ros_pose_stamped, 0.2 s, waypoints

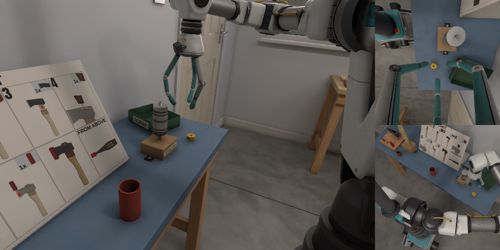R 433 -269 148, 0 0 -100, 80 -59 0, 54, tips 0 -33 200, 29 17 200, -29 17 199. Camera 246 391 392, 23 -87 -43, -95 -29 8
pose: {position: {x: 0.4328, y: -0.2686, z: 0.1475}, orientation: {x: -0.893, y: -0.450, z: -0.003, w: 0.000}}
gripper: {position: 0.0540}
thumb: {thumb_x: 0.0000, thumb_y: -0.0333, thumb_z: 0.1998}
index: {index_x: 0.0291, index_y: 0.0171, index_z: 0.1996}
middle: {middle_x: -0.0286, middle_y: 0.0169, middle_z: 0.1993}

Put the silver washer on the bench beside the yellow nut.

pose: {position: {x: 0.4618, y: -0.2220, z: 0.1912}, orientation: {x: -0.893, y: -0.451, z: -0.001, w: 0.000}}
gripper: {position: 0.0543}
index: {index_x: 0.0296, index_y: 0.0172, index_z: 0.1995}
middle: {middle_x: -0.0286, middle_y: 0.0170, middle_z: 0.1992}
